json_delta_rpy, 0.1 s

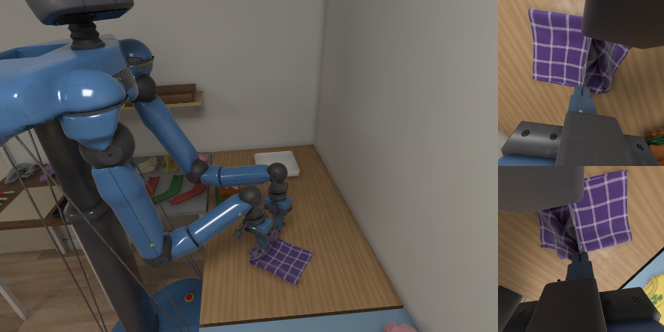R 445 -110 105, 17 0 -99, 72 -68 12, 2. L 522 -28 105, -1 -16 -99, -72 68 -11, 2. Camera 319 -837 895, 10 84 -53, 99 -15 -5

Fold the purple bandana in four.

{"right": {"position": {"x": 5.3, "y": -4.7, "z": -6.3}, "rotation": {"roll": 0.4, "pitch": 0.2, "yaw": 0.0}, "grip": 0.00}, "left": {"position": {"x": 5.1, "y": -4.7, "z": -6.5}, "rotation": {"roll": 0.3, "pitch": 0.2, "yaw": 0.1}, "grip": 0.00}}
